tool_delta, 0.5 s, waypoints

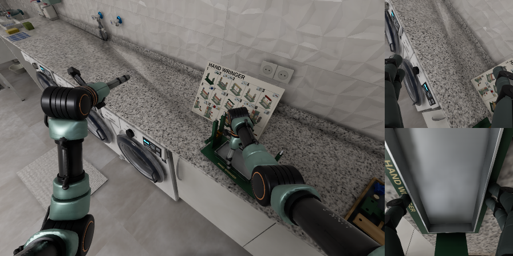R 212 720 441, 15 97 -20, 74 2 67, 112, tips 0 -65 146, 12 64 146, -12 64 147. L -287 372 500, -7 49 87, 87 -40 29, 126, tips 0 75 145, 12 -74 147, -12 -74 147. Base. Head 0 49. Camera 757, 0 75 66, 100 0 0

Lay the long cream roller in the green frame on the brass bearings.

R474527422t500500500i500501500m500500500 L500500500 B500500500 E499500
